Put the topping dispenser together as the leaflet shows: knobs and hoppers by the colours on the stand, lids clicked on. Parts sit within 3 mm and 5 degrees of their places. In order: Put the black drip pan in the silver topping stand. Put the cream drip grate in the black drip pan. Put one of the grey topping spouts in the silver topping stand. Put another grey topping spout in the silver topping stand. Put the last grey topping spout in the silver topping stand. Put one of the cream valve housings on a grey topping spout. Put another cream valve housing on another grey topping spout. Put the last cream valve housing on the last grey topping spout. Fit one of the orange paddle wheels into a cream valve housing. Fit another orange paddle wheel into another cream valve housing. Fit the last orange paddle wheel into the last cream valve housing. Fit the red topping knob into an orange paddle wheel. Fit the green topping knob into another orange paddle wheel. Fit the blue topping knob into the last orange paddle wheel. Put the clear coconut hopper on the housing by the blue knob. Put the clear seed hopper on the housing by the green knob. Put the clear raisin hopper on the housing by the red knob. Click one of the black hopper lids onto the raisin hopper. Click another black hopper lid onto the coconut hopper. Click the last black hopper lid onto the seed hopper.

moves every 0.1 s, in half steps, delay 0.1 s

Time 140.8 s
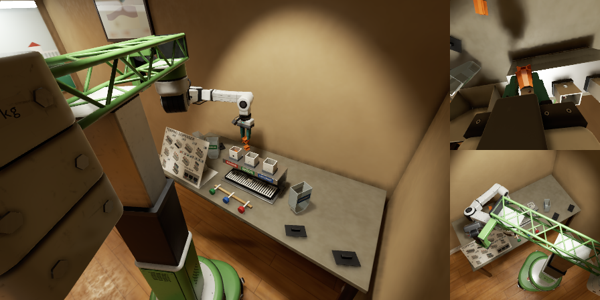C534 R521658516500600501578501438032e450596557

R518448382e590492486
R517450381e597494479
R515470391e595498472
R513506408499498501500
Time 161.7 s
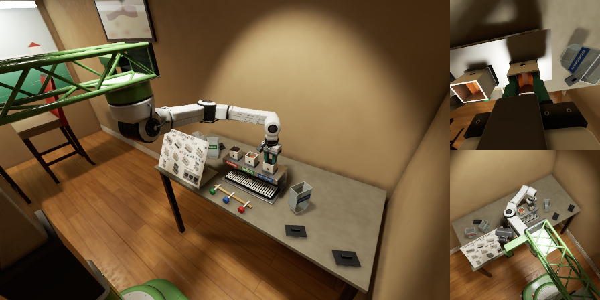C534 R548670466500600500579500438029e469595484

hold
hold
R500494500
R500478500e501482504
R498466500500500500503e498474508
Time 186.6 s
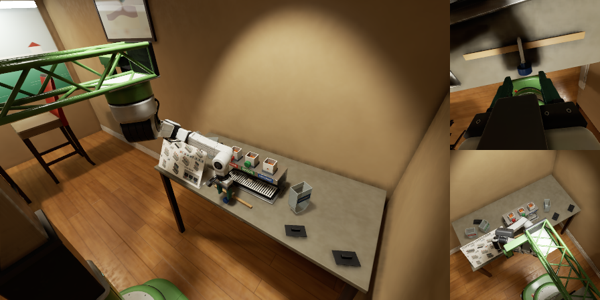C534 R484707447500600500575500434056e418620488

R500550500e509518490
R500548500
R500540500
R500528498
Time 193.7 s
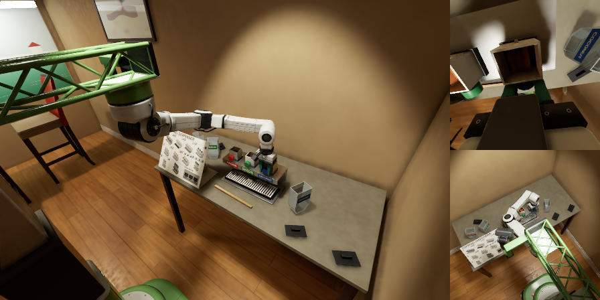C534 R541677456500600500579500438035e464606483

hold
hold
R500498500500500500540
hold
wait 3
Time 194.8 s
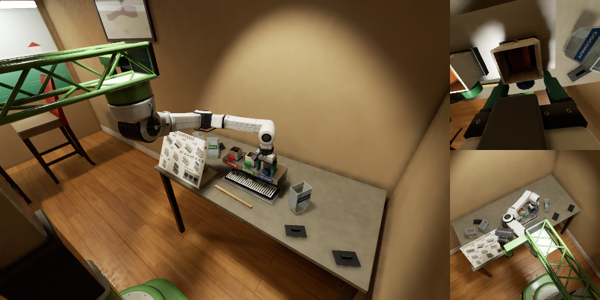C534 R541676456500600500579500438075e463606484

hold
R500486500
R500460500
R500428500500502500500
R500402500500508500500e504448517
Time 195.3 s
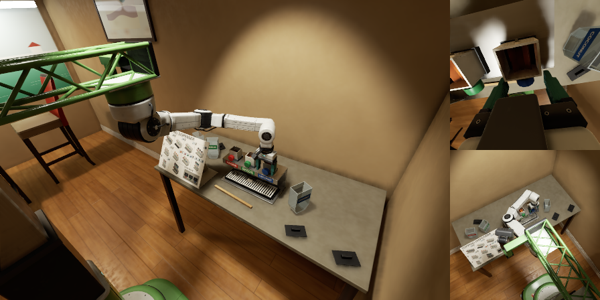C534 R541671456500600500579500438075e463603485

R511400490500516500500e518440510
R532412477500524500500
R557452460500526502500
R576500448500524500500
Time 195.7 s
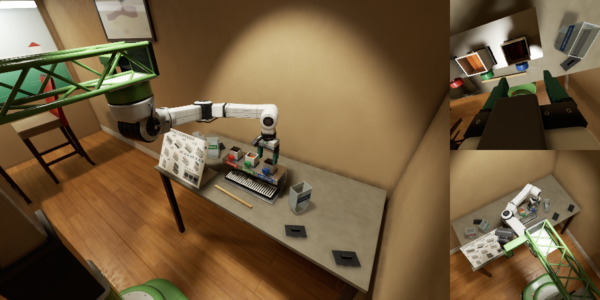C534 R545652453500600500570500428075e471593484

R585534442500522500500
R588546440500520500500e583510425
R590548441500520500500e581508416
R588548440500520498500e581506408
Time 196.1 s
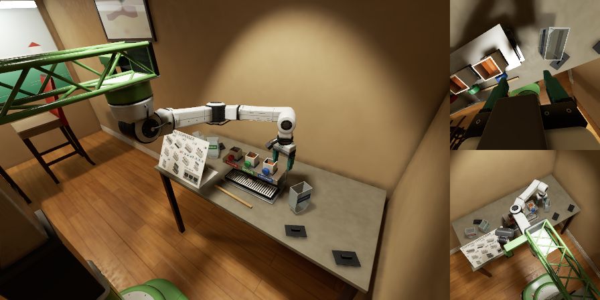C534 R563658441499600499558500418075e489594468

R581550445500520498500
R566554456502518499500
R544552471500514498500
R522542487500510498500
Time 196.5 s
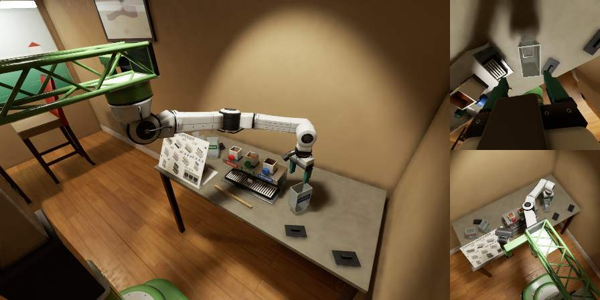C534 R577668431499600500547500412075e499596453

R507530497
hold
hold
hold
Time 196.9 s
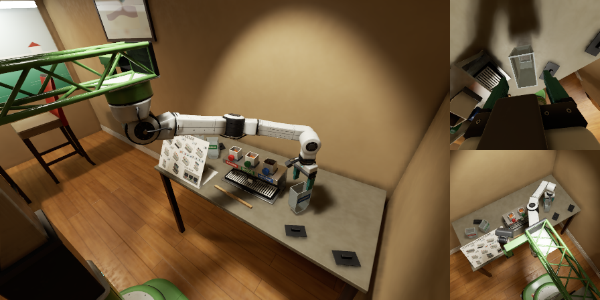C534 R580674429500600500543500410075e502599447

hold
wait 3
R500526500500502500500
R500552502
R498558501
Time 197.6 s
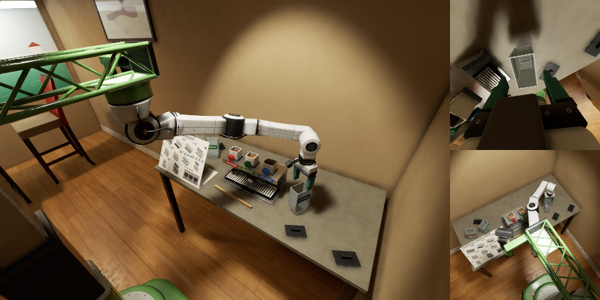C534 R580676430500600500542500409075e502599447

R500542500
R500524500
hold
R500500500500500498500
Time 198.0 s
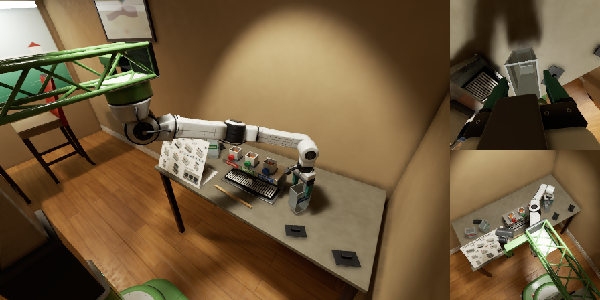C534 R580685430500600500542500409075e502604442

hold
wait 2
R500498500500500500473
hold
hold
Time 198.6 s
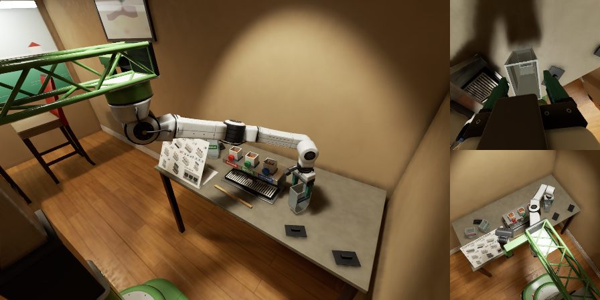C534 R580685430500600500542500409075e502604443

hold
hold
hold
hold
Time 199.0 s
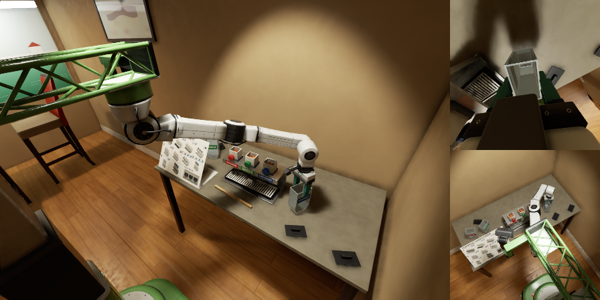C534 R580685430500600500542500409056e502604443

hold
R500482500500502500500
R500452500500506500490
R500416500500514500500e498458536
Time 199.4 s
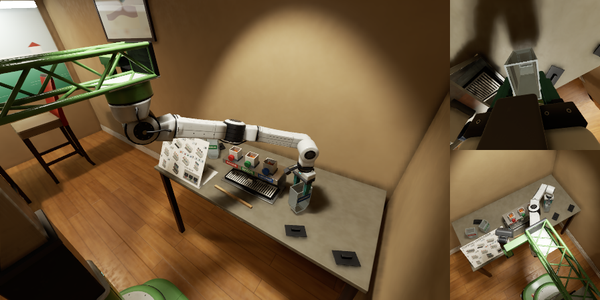C534 R580683430500600500541500409055e502604443

R498388500500526500500e501444541
R498372501500534500500e501436539
R498368501500536500500
R492370508500538502500
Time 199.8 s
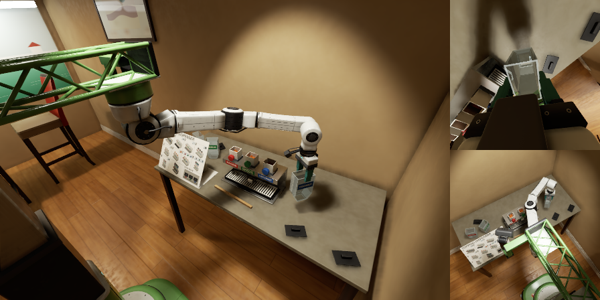C534 R580656430501600500519500402055e501590453

R483374519500540502500
R469384536500542500500e476440552
R453396553500544500500
R436414569500542500500
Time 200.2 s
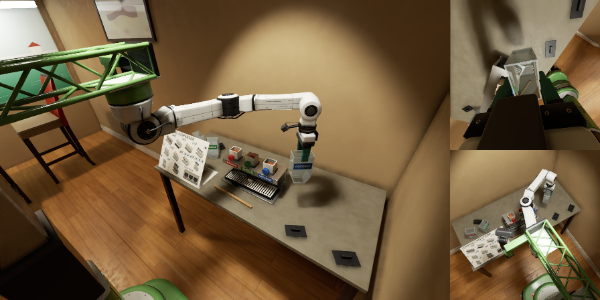C534 R575634436500600500493500400055e498580460

R427432582500540500500
R422448588500538502500e424476579
R419456592500536502500e419478573
R425480585500538500500e421490566
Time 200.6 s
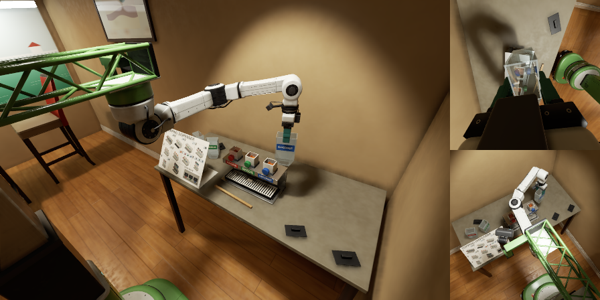C534 R560621453500600500464500407055e484573476

R438514572500540500500
R458540548500536502500
R480544522500524502500
R493532504500512500500
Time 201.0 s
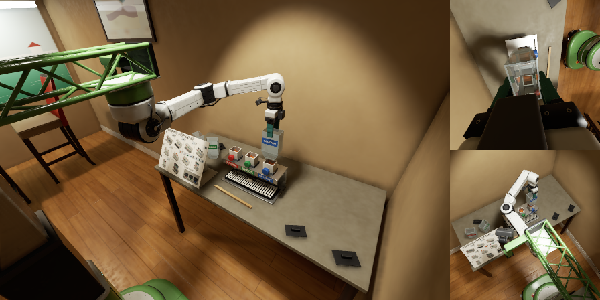C534 R549624466500600500441500419055e470575487

R498514500
R500502500
hold
hold
hold
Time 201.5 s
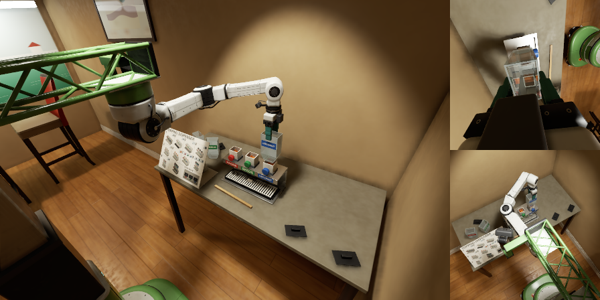C534 R548627466500600500439500421055e469577488

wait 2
R500502498
R500506498
R500510498500500498500
R500510500
R498508500
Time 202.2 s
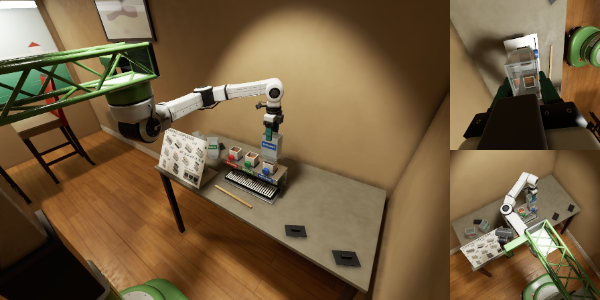C534 R549629466501600500439501421055e469579488

R500508500
R500508500
R500510500
R500510500
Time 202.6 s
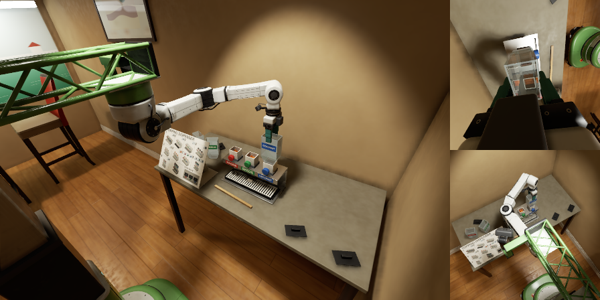C534 R548631466501600500439501421055e469580488

R500510500
R500508500
hold
R500498500
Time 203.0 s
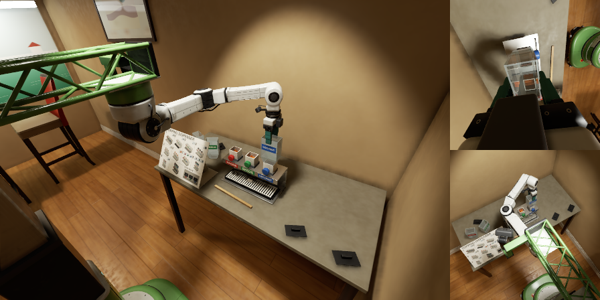C534 R549633466501600500439500421055e469581488

hold
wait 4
R499500498500500500521
hold
hold
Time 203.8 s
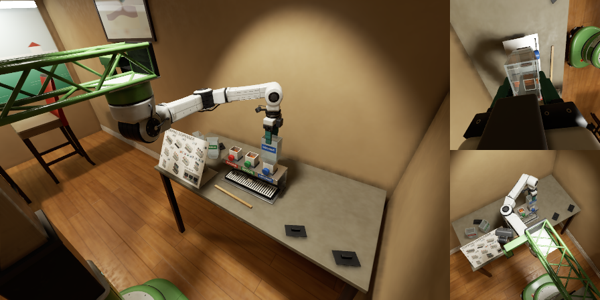C534 R548633466501600500439500421055e469581488

hold
hold
hold
R500486500
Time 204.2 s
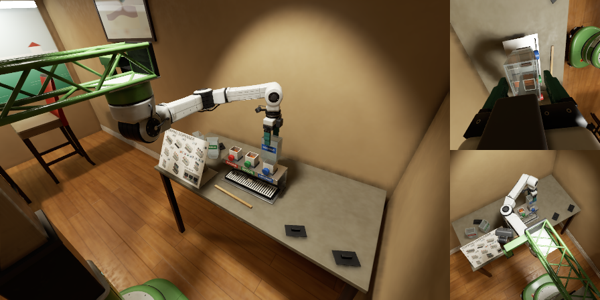C534 R548633466501600500439500421076e469581488

R500458500
R495430505500498500500
R483418519500492500500
R465434537500488500500e466462521
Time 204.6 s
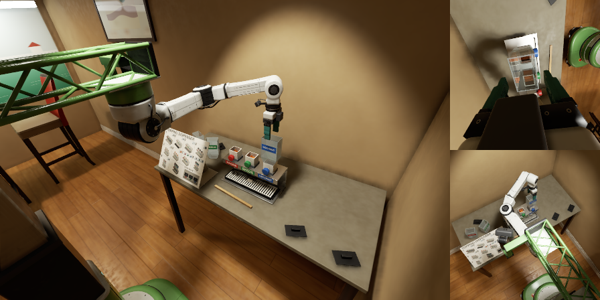C534 R547621467501600500441501420076e468575489

R443486561500486500500
R426534579500486502500
R422554587500486502500
R423556585500486500500e411530528
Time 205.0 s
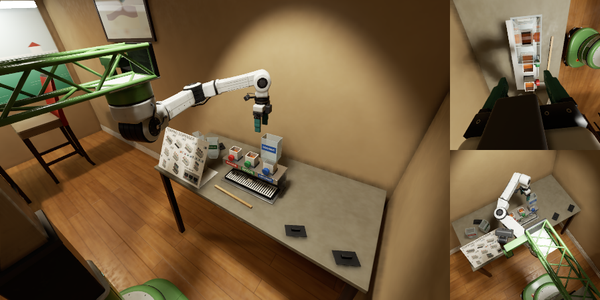C534 R535622480501600500448500415076e457575494

R421554584500488500500
R420554586500488500500
R423556585500486500500
R421554584501486502500e422526506
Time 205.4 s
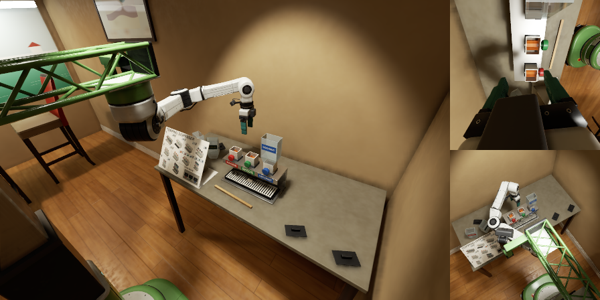C534 R517635500501600500458500409076e434585499

R421554584501488502500e427520504
R423554585500488500500e430520500
R423554585500486500500
R420552586500486500500
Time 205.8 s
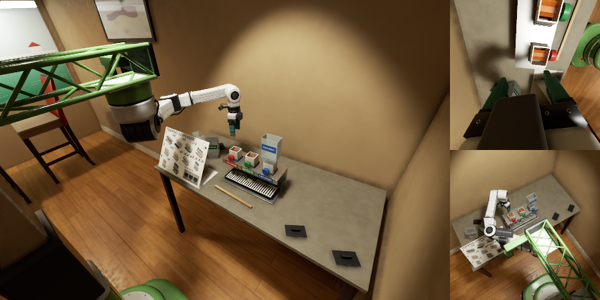C534 R500647518500600500467500406076e420589499

R421554584500488500500
R421554584502488500500
R423554585502486500500e467516492
R423554585500486500500e477512495
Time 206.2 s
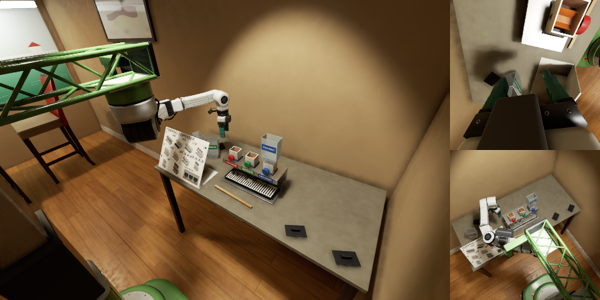C534 R485657534500600500474500403076e412594498

R423554585500486500500
R426552581502488500500
R431546576502488500500
R440540564500490500500
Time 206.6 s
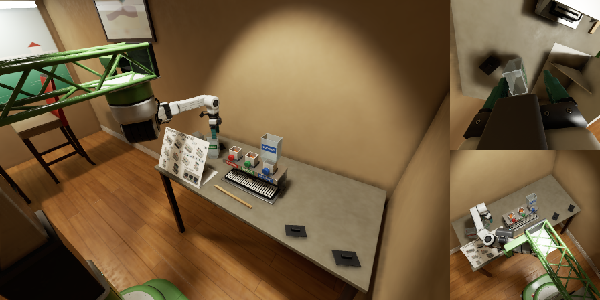C534 R467670554500600500485500401076e409598496

R459528544500494500500
R477516528502496500500
R491506512
hold
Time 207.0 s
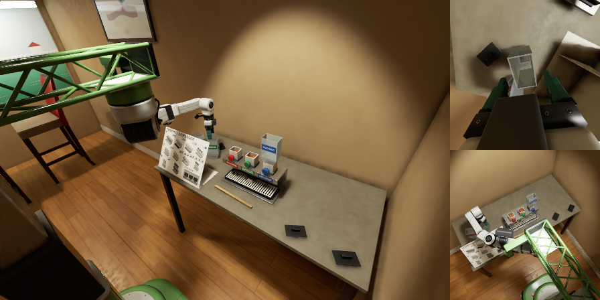C534 R461674560500600500488500401076e412600496

hold
hold
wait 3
R502526500
R501550502
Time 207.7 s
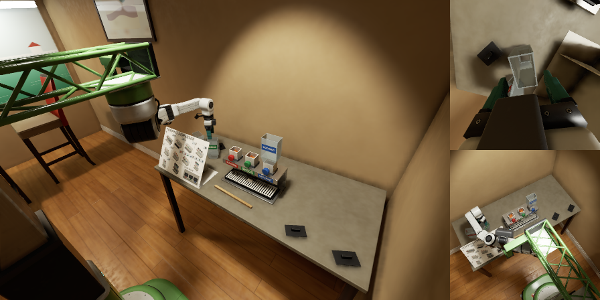C534 R461676561500600500488500401076e412600496

R502556500
R500542500
R500524498
hold
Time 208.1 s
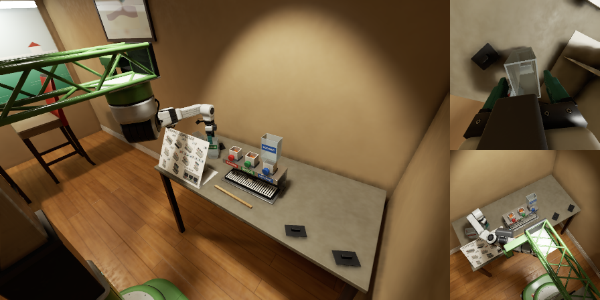C534 R461685561500600500488500401076e416604495

R500498500
hold
hold
hold
R500500500500500500472
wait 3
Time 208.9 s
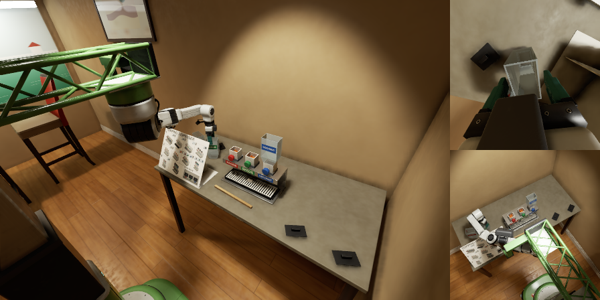C534 R461685561500600500488500401071e416605495

hold
hold
hold
hold
R500482500
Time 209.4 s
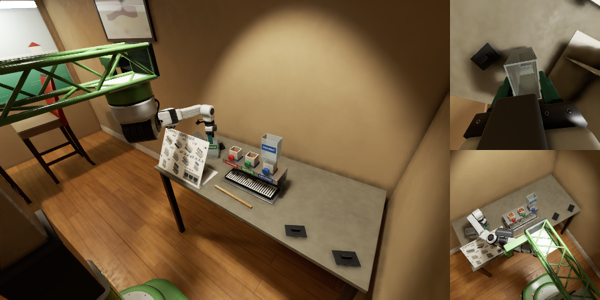C534 R461685561500600500488500401055e416605495

R500452500500502500490e482472508
R500418500500504500500e471454512
R500390500500508500500
R500376498500512500500
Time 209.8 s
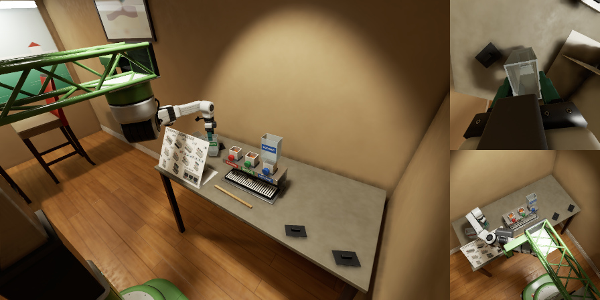C534 R461674561500600500486500401055e411597497

R500370498500512500500
R506374491498512500500
R517378479498514500500
R533390463500516500500
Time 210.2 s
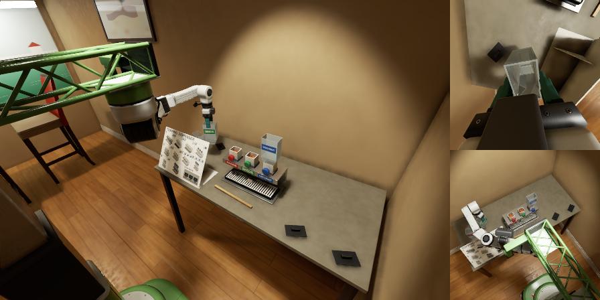C534 R462650560500600500479500402055e407588498

R548404443500516500500e499472504
R562426426500514500500e504490501
R571450414500512500500e516494504
R577466407498512500500
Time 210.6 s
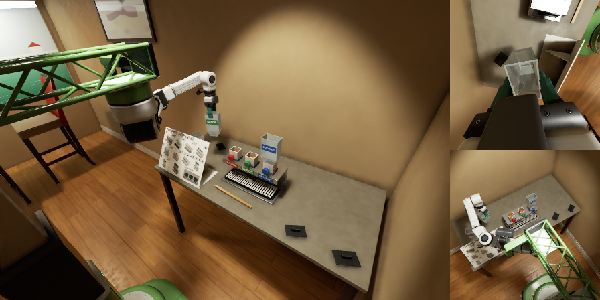C534 R473629547500600501467501406055e407581499

R580476404498512500500
R580478404500512500500e538492505
R581478402500514500500e544476506
R580480404498512500500e550474506
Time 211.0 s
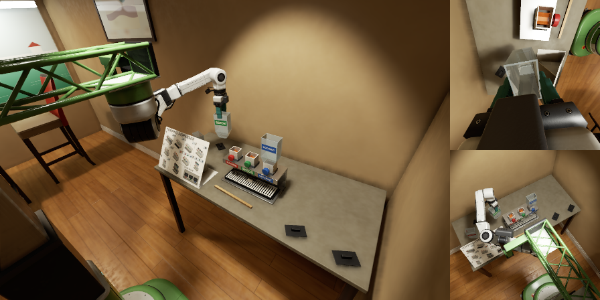C534 R488624529500600500460500409055e412581500

R580482404498512500500e559482504
R580478404500512500500e566482501
R580478404500512500500e570478498
R580480406500512500500e575478495
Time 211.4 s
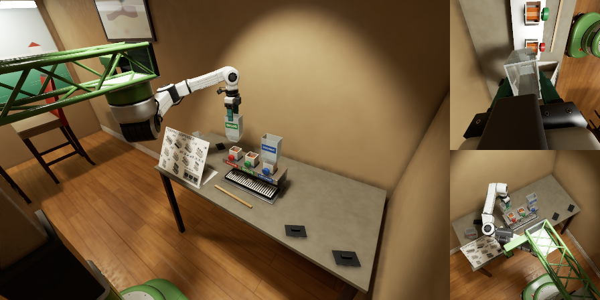C534 R507619506500600500450500413055e428575501

R580482404500512500500e580486490
R572500414500512500500e577498487
R557530431498514500500e559518487
R535550457498512500500e533530491
